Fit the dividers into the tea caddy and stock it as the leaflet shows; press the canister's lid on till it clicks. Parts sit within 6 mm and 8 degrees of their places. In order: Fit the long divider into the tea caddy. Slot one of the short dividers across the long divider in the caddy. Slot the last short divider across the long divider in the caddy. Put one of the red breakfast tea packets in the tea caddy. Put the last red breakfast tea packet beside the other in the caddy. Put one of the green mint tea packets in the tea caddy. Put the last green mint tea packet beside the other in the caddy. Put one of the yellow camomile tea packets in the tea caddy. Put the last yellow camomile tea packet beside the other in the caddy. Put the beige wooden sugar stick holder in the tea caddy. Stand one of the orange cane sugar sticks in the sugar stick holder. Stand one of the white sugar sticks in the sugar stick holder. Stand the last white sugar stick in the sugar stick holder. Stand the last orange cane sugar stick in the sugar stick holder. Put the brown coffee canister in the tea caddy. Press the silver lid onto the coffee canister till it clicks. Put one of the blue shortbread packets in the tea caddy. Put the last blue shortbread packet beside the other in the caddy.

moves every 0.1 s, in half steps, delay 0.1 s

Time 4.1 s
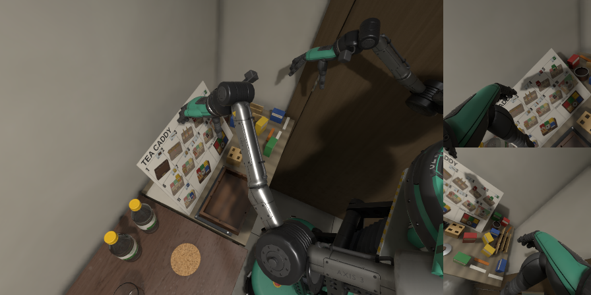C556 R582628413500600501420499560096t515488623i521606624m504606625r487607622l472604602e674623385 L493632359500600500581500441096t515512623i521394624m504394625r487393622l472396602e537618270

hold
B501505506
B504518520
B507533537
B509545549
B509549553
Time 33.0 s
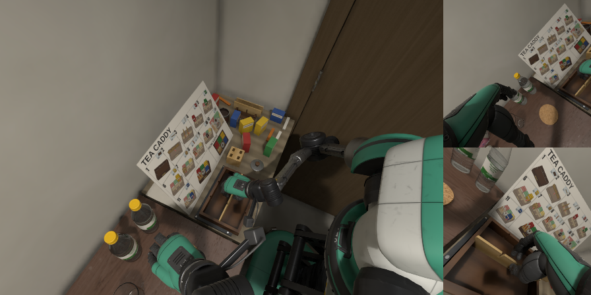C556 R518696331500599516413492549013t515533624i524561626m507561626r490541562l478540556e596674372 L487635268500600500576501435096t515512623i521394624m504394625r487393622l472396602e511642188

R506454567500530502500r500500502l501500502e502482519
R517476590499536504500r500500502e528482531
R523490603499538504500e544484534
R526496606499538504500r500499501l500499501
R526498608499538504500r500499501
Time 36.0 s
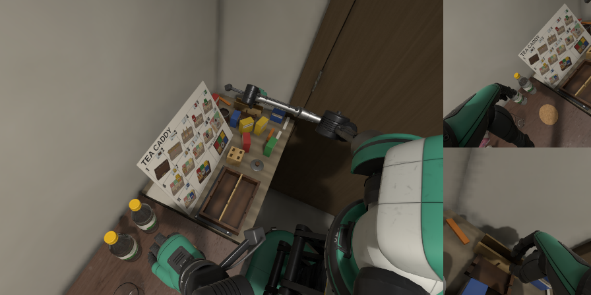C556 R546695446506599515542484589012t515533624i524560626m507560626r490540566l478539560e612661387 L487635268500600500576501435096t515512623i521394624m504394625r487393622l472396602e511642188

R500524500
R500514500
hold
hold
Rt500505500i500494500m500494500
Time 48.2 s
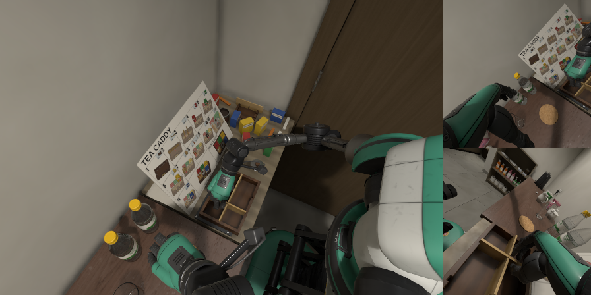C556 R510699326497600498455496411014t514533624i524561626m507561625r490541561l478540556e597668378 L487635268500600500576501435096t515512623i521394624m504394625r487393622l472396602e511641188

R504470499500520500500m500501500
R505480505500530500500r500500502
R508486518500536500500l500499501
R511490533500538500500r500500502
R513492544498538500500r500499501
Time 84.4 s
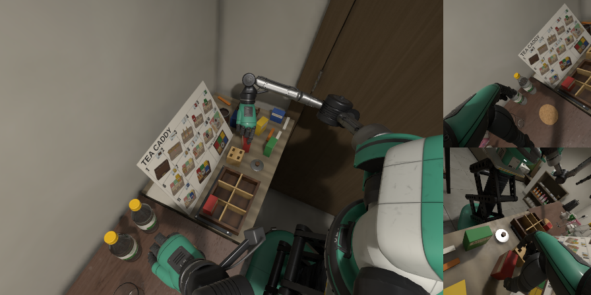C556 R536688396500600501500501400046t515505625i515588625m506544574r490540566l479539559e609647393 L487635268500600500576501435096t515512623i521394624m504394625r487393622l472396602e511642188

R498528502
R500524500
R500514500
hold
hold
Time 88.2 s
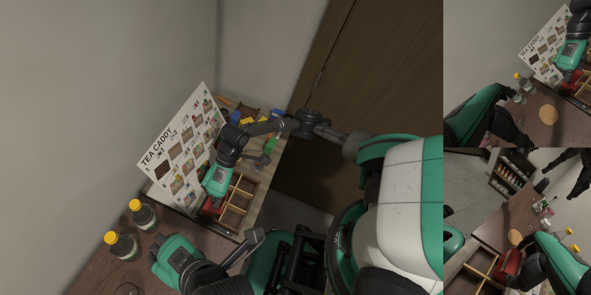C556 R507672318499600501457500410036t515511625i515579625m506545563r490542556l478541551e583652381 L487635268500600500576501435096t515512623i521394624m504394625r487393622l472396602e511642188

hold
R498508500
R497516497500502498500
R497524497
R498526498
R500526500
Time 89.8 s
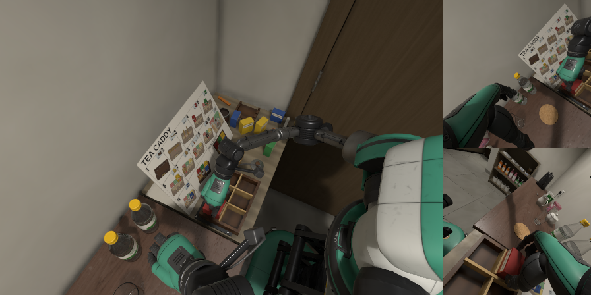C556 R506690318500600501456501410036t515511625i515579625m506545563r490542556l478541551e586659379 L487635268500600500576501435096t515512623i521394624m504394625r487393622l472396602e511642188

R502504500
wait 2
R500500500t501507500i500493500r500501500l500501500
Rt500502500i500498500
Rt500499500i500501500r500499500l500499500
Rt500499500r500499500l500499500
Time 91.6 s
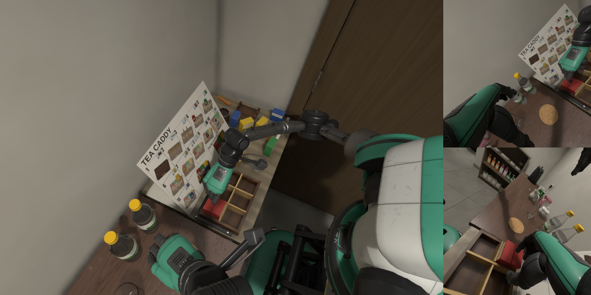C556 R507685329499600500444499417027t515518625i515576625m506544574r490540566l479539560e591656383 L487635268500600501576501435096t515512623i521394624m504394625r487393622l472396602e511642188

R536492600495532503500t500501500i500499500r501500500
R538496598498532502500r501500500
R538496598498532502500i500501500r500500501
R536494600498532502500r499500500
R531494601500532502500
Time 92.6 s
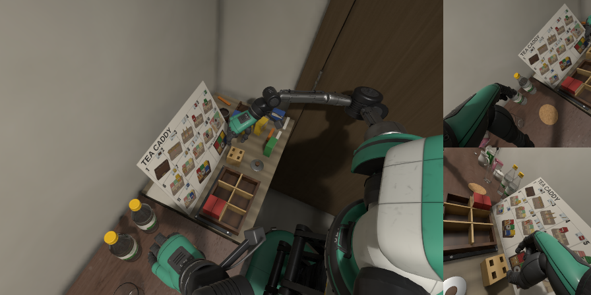C556 R523681384491600498407491466026t515519625i515575625m506544574r490540566l479539560e632639395 L487634268500600500576501435096t515512623i521394624m504394625r487393622l472396602e511642188

R500492604499536504500
R496492605499536504500
R490492604501536504500e491498502
R482492602501534504500
R474494601501534504500
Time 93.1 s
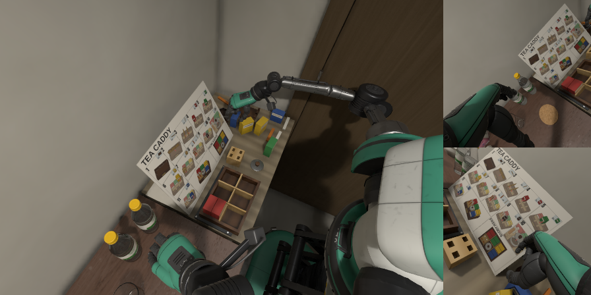C556 R523680409487599500401487495026t515519625i515575625m506544574r490540566l479539560e634636395 L487634268499600500576501435096t515512623i521394624m504394625r487393622l472396602e511642188

R469498598501536504500
R459504593502536502500
R448510587503532503500
R430520569503528503500
R418528550503522503500
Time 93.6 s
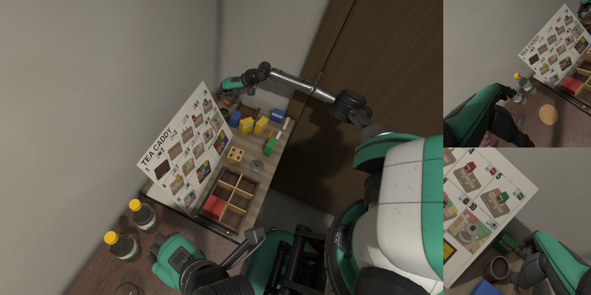C556 R511680438484599505406484529026t515519625i515575625m506544574r490540566l479539560e620643395 L488634268499600500576501435096t515512623i521394624m504394625r487393622l472396602e511642188

R416530529503516503500
R425530514503510503500
R448526505504506501500
R473522500
R490514498502502500500
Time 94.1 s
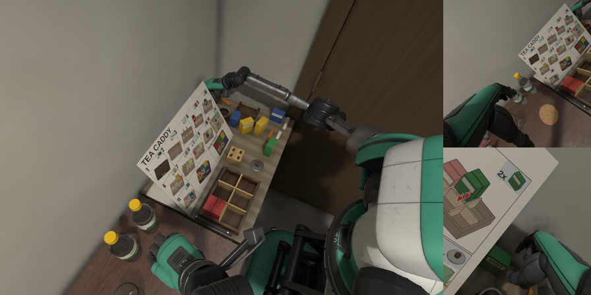C556 R494688444484598507410482539026t515519625i515575625m506544574r490540566l479539560e596648390 L487635268499600500576501435096t515512623i521394624m504394625r487393622l472396602e511642188

R496504499
hold
hold
hold
hold
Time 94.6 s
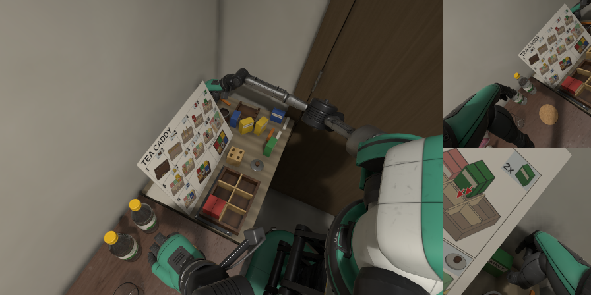C556 R493689444484598508410482540026t515519625i515575625m506544574r490540566l479539560e595648389 L487635268500600500576501435096t515512623i521394624m504394625r487393622l472396602e511642188

R493500484
R486502470500498500500
R486512470
R490524479
R494528489
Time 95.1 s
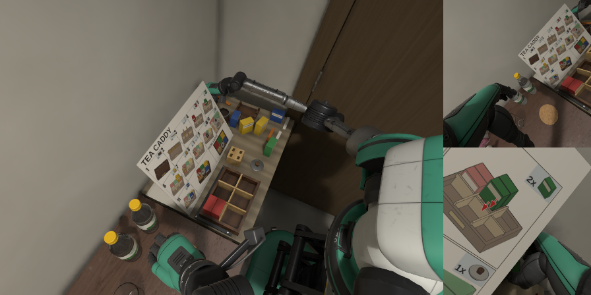C556 R491690440484598508410482539026t515519625i515575625m506544574r490540566l479539560e595649388 L487635268500600500576501435096t515512623i521394624m504394625r487393622l472396602e511642188

R499524496e500502500
R502514500
hold
hold
Rt500504500i500497500
Rt500506500i500495500
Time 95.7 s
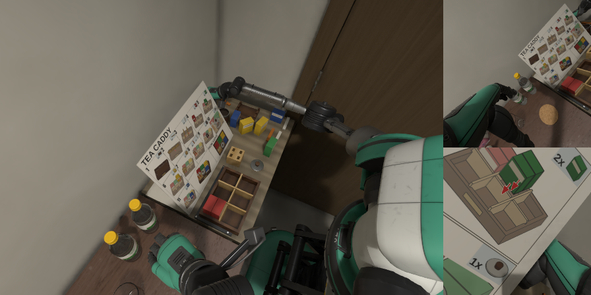C556 R490695439484598508410482539026t515519625i515575625m506544574r490540566l479539560e595650388 L487634268499600500576501435096t515512623i521394624m504394625r487393622l472396602e511642188

hold
Rt500505500i500495500
Rt500505500i500495500
Rt500505500i500495500
Rt500504499i500497499
Rt500508498i501492498m500500497r500500497l500500498
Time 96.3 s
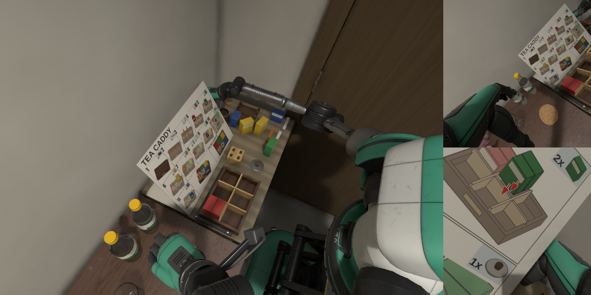C556 R490695439484598508410482539016t515525625i515569626m506544574r490540566l479539560e595650388 L487635268500600500576501435096t515512623i521394624m504394625r487393622l472396602e511642188

R500496500t500509497l501500497
R500480500t500510498i501490498m500500497r500500497
R502456500m500500497r500500497l501501497
R506430501m500500497r500500497
R508412502i501491498m500500497l500500498
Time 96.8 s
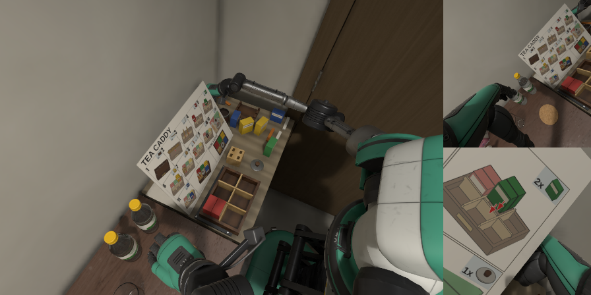C556 R490689439484598508410482539015t515526625i515568625m507544570r490540562l479539556e596649389 L487635268500600500576501435096t515512623i521394624m504394625r487393622l472396602e511642188

R509398504m500500497r500501497l500500498
R512392503
R515390499m500500497r500501497l500501498
R518394494
R530398486t501510498m500500497r500501498l500501498
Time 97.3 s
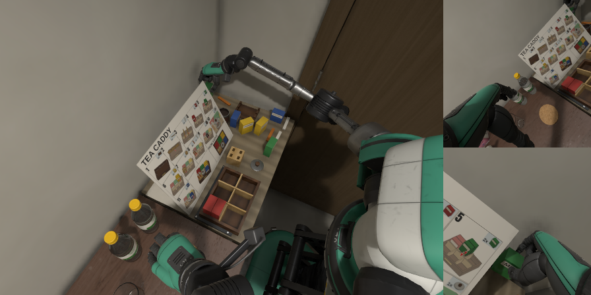C556 R493664439483598508410482539015t515526625i515568625m507544566r490541559l479540553e597641392 L487635268500600500576501435096t515512623i521394624m504394625r487393622l472396602e511642188

R545408473e539470517
R563434456500502500500e568480519
R572462440m500501499r500501499l500501499e584490516
R564486420498502500500
R549500406
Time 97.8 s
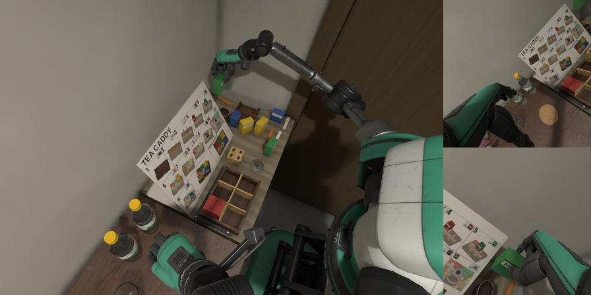C556 R506644430483598509410481540015t515526625i515568625m507544563r490542557l478541551e611635396 L487634268500600500576501435096t515512623i521394624m504394625r487393622l472396602e511641188

R531508396
R517512391498500498500
R507514391
R501514390498502500500
R495516390
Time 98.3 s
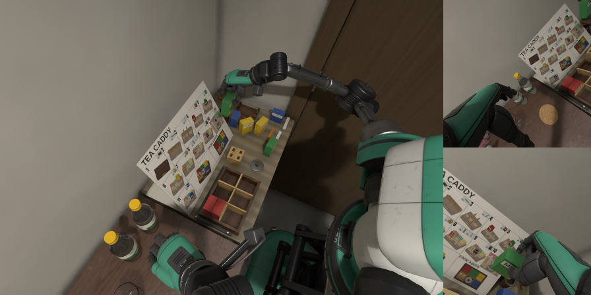C556 R514645400483598509411481541015t515526625i515568625m507545563r490542556l478542551e623634397 L487635268500600500576501435096t515512623i521394624m504394625r487393622l472396602e511642188

R491516392
R488518393e454516496
R488520393
R488526393
R488530395
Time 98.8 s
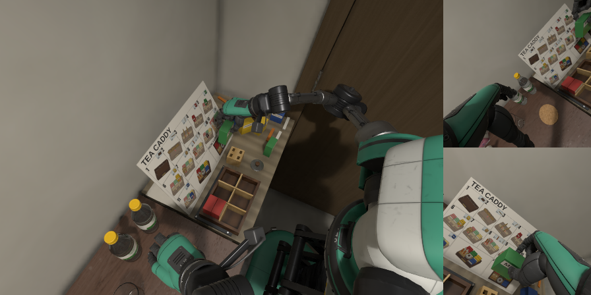C556 R512650373483598508411481542015t515526625i515568625m507545563r490542556l478542551e613638396 L487635268499600500576501435096t515512623i521394624m504394625r487393622l472396602e511642188

R489540401
R490550406
R491566418500502498500
R492578431e464536476
R493580445500500500500e480532479
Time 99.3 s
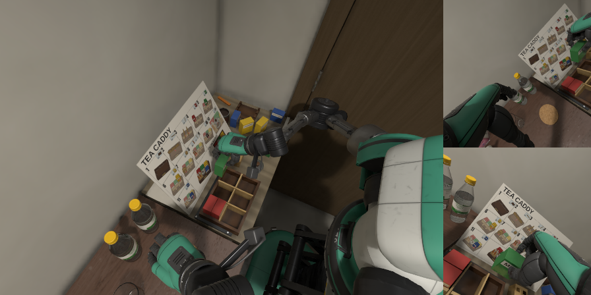C556 R509665346484598508411482543015t515526625i515568625m507545563r490542556l478542551e597648390 L487635268499600500576501435096t515512623i521394624m504394625r487393622l472396602e511642188

R495572458
R498556473
R499536485
R499516496
R500506500
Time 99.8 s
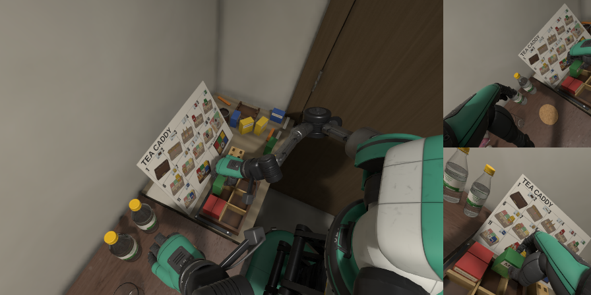C556 R508680337483598508411481542015t515526625i515568625m507545563r490542556l478542551e594655385 L487634268499600500576501435096t515512623i521394624m504394625r487393622l472396602e511642188

hold
hold
hold
R498506500498500498500
R496512499497500497500
R498518500497500497500
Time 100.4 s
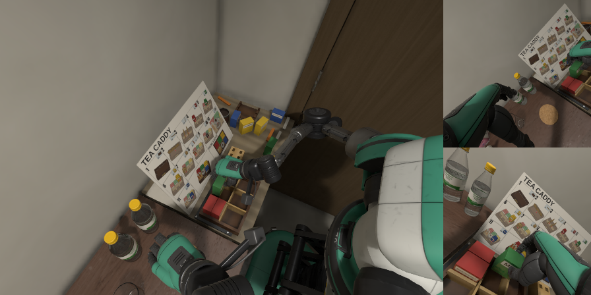C556 R507681337484598508411483543015t515526625i515568625m507545563r490542556l478542551e594656385 L487635268500600500576501435096t515512623i521394624m504394625r487393622l472396602e511642188

R500520498
R503522497
R503522497
R500526500
R498530502
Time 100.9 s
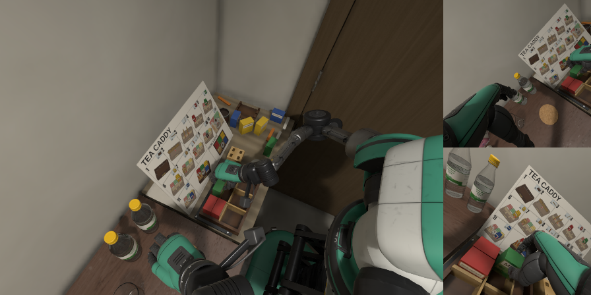C556 R508687337485599506411484543015t515526625i515568625m507545563r490542556l478542551e595658384 L487635268500600500576501435096t515512623i521394624m504394625r487393622l472396602e511642188

R498530502
R500526500
R500514500
hold
hold
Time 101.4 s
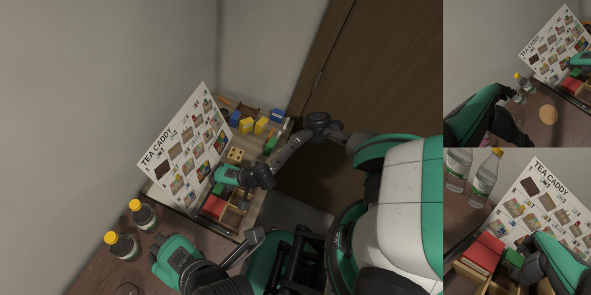C556 R507693337485599507411484543015t515526625i515568625m507545563r490542556l478542551e597660384 L487634268499600500576501435096t515512623i521394624m504394625r487393622l472396602e511642188

Rt501507498i501494498
Rt500502500i500498500
Rt500499500i500501500
Rt500499500i500501500
Rt500498500i500502500
Rt500498500i500502500
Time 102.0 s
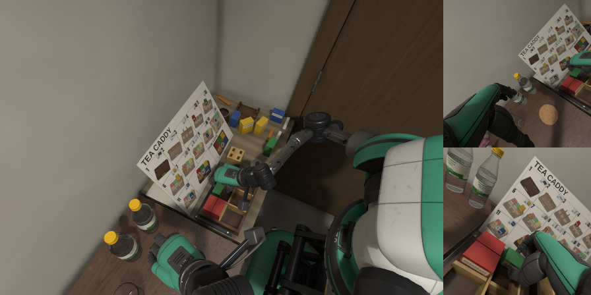C556 R507693337485599506411484543018t515525625i515570625m507545563r490542556l478542551e597660384 L487635268500600500576501435096t515512623i521394624m504394625r487393622l472396602e511642188

R502500500t500496500i500503500
Rm500499503r500499502l500499501
Ri500501500m500499507r500497503l501497503
Rm500498507r500498506l500499504
Rt500500499m500499507r500499504l501499503
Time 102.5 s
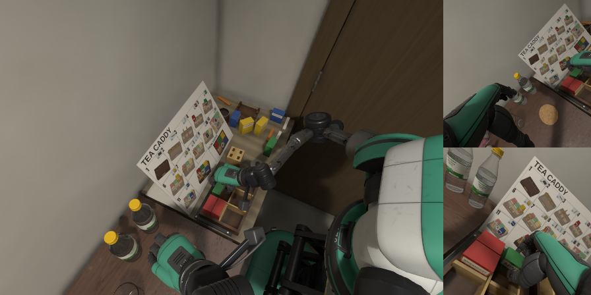C556 R507693337485599506411484543023t515521625i515573625m507544567r490540558l478540553e597660384 L487635268500600500576501435096t515512623i521394624m504394625r487393622l472396602e511642188

Rm500500505r500500503l500501504
Rr500500502l501499505
Rr500500502
Rm499500501r500500502
R500498500r500500502 L500498500
R498486498r500500502e508514483 L502486498e502488500
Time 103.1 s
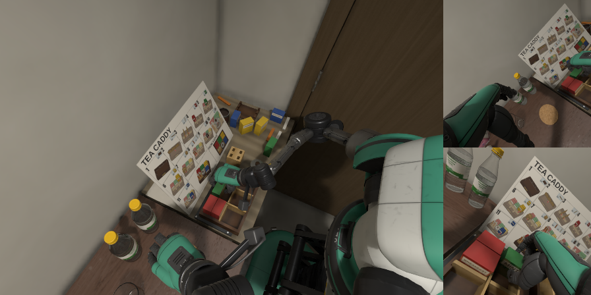C556 R507693337485599506411484543022t515521624i515573625m507543573r490540564l479539559e597660384 L487635268500600500576501435096t515512623i521394624m504394625r487393622l472396602e511642188

R498466498m500500501e521526462 L502468498e506472501
R502454498e528522449 L502454498e510458500
R504456501e528516445 L504454499e510456500
R502464500e524514444 L502462500e511460498
R500480500e521522443 L498480502e508476500
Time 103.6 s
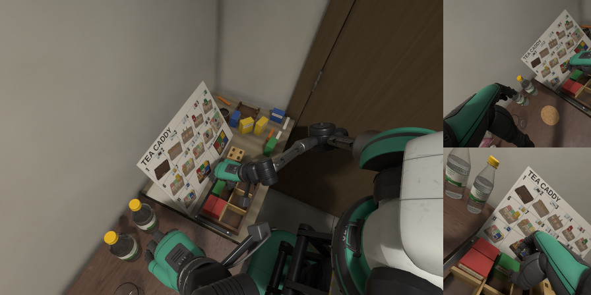C556 R507686337485599506411484543022t515521624i515573625m506543574r490540566l479539559e602665374 L488627268499600501576501435096t515512623i521394624m504394625r487393622l472396602e512634188

R498498500e514530454 L495496503
Re506522475
hold
hold
hold
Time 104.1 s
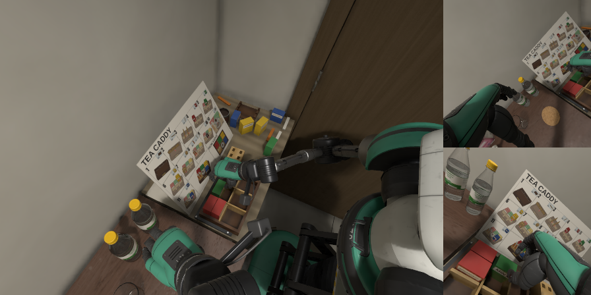C556 R507682337486599507411484543022t515521624i515573625m506543574r490540566l479539559e605669364 L487623268500600500576500435096t515512623i521394624m504394625r487393622l472396602e513631189

R502488498500494500500t500495501i500505500
R503480503500486500500t500490501i500511500
R515482516500478500500t500485500i500515500
R530490531500470500500 L500500500
R544496544500464502500
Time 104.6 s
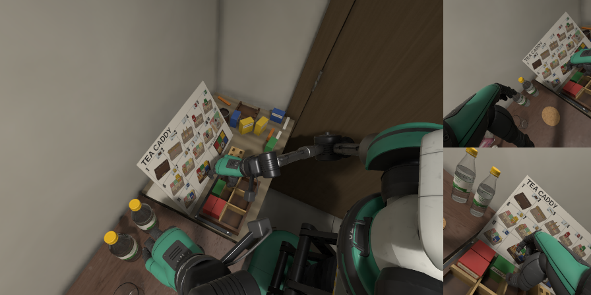C556 R508680338485599506407484534036t515512625i515583626m506543574r490540566l479539559e607668368 L487623268500600500576501435096t515512623i521394624m504394625r487393622l472396602e513631189

R552500552500462502500
R558504555500462500500
R557506557500462500500
R557506557498462500500
R559506558498462500500
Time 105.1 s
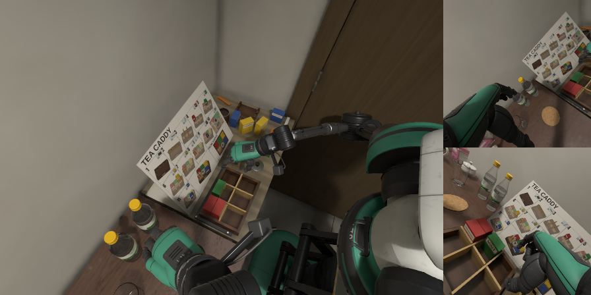C556 R522680352483599501401483500046t515505624i515588625m506543574r490540566l479539559e632653383 L487623268500600501576501435096t515512623i521394624m504394625r487393622l472396602e514631188

R559506558500462500500
R558506555500462500500
R554506553498466500500
R549504549498470500500
R549504549500468500500e504412499 Le500502500
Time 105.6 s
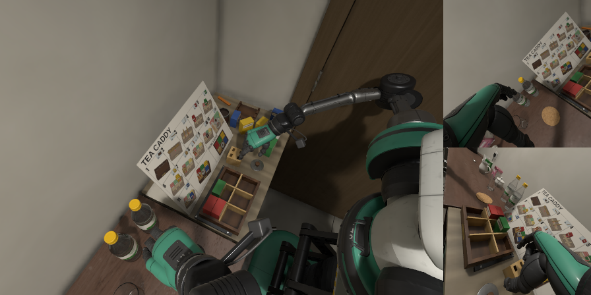C556 R538682366484599495407484466046t515505624i515588625m506543574r490540566l479539559e647618392 L487623268500600500576501435096t515512623i521394624m504394625r487393622l472396602e513631188

R552506552500464500500
R556504555498462502500
R560506554498462502500
R558504552498460502500
R555506549498460500500
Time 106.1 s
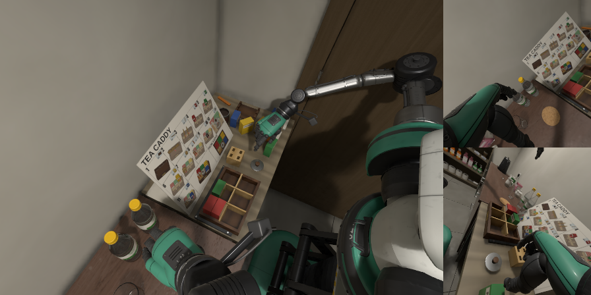C556 R552684381486599491423483439046t515505624i515588625m506543574r490540566l479539559e649604391 L487623268500600500576501435096t515512623i521394624m504394625r487393622l472396602e513631189

R546510541500462500500
R534514530500466498500
R521516517498474498500
R509520506498484498500
R502518500500492498500
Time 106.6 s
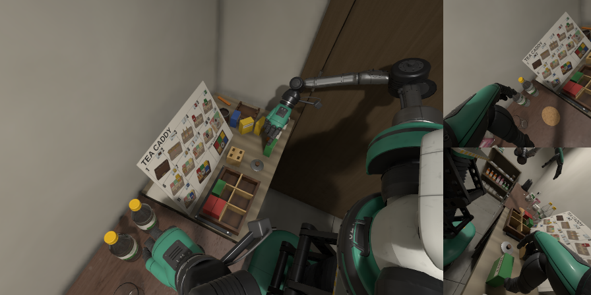C556 R563687391489598486445483418046t515505624i515588625m506543574r490540566l479539559e649610391 L487623268500600500576501435096t515512623i521394624m504394625r487393622l472396602e513631189

hold
hold
hold
hold
hold
R498514500500498500500
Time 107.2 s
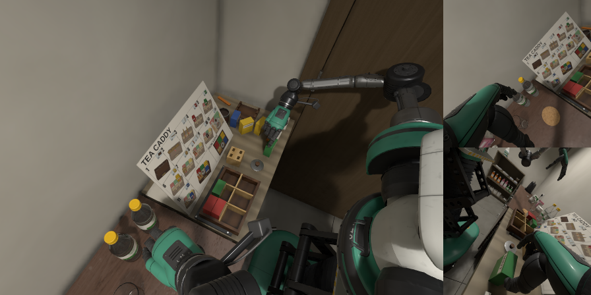C556 R563689391491599486448483416046t515505624i515588625m506543574r490540566l479539559e648613392 L487623268499600500576501435096t515512623i521394624m504394625r487393622l472396602e513631189

R497528497
R498530498
R500524500
R500514500
hold
